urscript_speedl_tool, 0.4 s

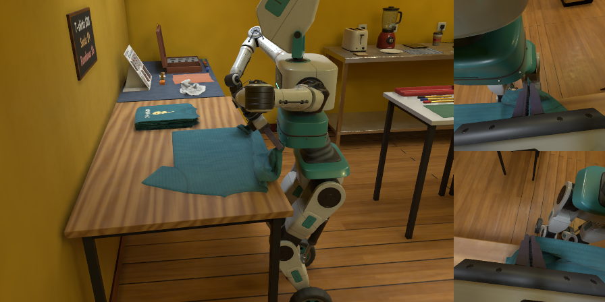R 127 693 1875, 42 91 6, 14 0 -99, 4. L 199 624 1428, 58 81 9, 14 1 -99, 5. Base. Camera 734, -1 41 91, 100 2 0

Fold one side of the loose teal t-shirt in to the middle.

speedl(in_tool([-0.005, -0.001, -0.002, 0.00, 0.00, 0.00]), a=5) # right
rq_move(254) # right
speedl(in_tool([-0.006, -0.002, -0.004, 0.00, 0.00, 0.00]), a=5) # left
rq_move(242) # left
set_base([-0.002, 0.000, -0.001])
